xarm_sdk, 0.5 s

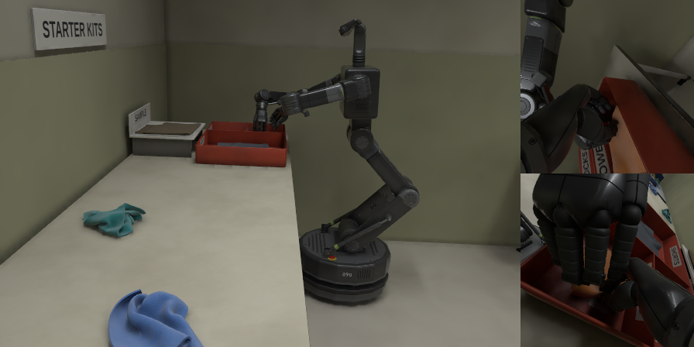R 493 -123 37, 0 -6 -100, -5 100 -6, 0, tips 12 35 125, 22 49 125, 4 51 127, -13 47 122, -28 49 109. L 424 -115 83, 55 3 -84, -6 100 0, 32, tips 15 -23 125, 21 -70 126, 4 -71 125, -13 -71 121, -28 -72 109. Base. Camera 319 2493 602, 7 -95 -29, -100 -8 4
right.set_servo_cartesian([492.7, -123.4, 36.6, -176.5, 0.0, -177.2])
right.set_gripper_position(0)
right.move_thumb(11.7, 35.4, 124.6)
right.move_index(21.6, 48.8, 125.2)
right.move_middle(3.7, 51.4, 127.2)
right.move_ring(-12.7, 46.6, 121.9)
right.move_little(-28.0, 49.0, 109.4)
left.set_servo_cartesian([423.7, -114.6, 83.1, 179.9, 33.1, -176.8])
left.set_gripper_position(287)
left.move_thumb(15.1, -23.0, 124.6)
left.move_index(20.9, -70.0, 125.5)
left.move_middle(3.9, -70.8, 125.4)
left.move_ring(-12.5, -70.7, 121.4)
left.move_little(-27.8, -72.5, 109.0)
base.move(0.0, 0.0, 0.0)

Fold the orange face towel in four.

right.set_servo_cartesian([492.6, -123.5, 36.1, -176.5, 0.0, -177.2])
right.move_thumb(16.5, 51.8, 119.5)
right.move_index(20.0, 39.3, 121.6)
right.move_middle(4.5, 43.6, 123.1)
right.move_little(-27.9, 49.2, 109.3)
left.set_servo_cartesian([410.3, -68.1, 135.3, 180.1, 29.8, -176.7])
left.set_gripper_position(286)
left.move_thumb(15.0, -22.7, 124.3)
left.move_middle(3.9, -70.7, 125.4)
left.move_ring(-12.5, -70.7, 121.3)
left.move_little(-27.9, -72.6, 109.0)
base.move(0.0, -0.1, 0.0)
